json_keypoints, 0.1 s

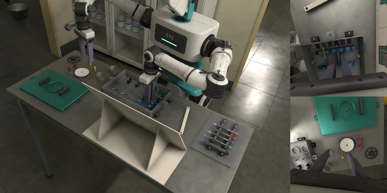R 456 -294 986, 0 0 -100, -12 -99 0, 70. L 366 80 881, 0 0 -100, 98 18 0, 16. Base. Camera 1078 686 1714, -56 -50 -66, -70 72 5
{"right": {"points": [455.6, -293.3, 1105.5, 460.9, -249.1, 985.4, 450.5, -338.2, 985.6]}, "left": {"points": [365.5, 80.0, 1001.4, 383.1, 83.7, 881.4, 348.1, 77.2, 881.4]}, "base": [0.0, 0.0, 0.000]}

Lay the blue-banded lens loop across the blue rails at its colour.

{"left": {"points": [365.7, 80.1, 1001.4, 386.1, 84.3, 881.4, 345.4, 76.7, 881.4]}}
